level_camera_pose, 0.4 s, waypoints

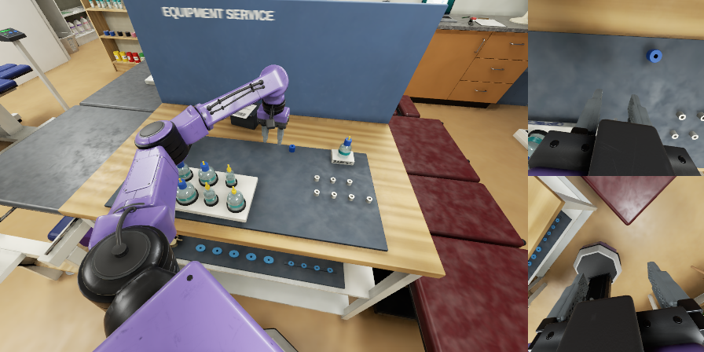R 456 358 -10, 0 100 0, 71 0 -71, 94. L 31 465 599, 1 100 6, 95 1 -30, 42. Base. Head 41 48. Camera 570, 0 74 67, 100 0 0
R614589247500600500571500429094 L508616400501600506595501470042 B500500500 E500500

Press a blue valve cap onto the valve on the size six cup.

L528625411503599510595500470042
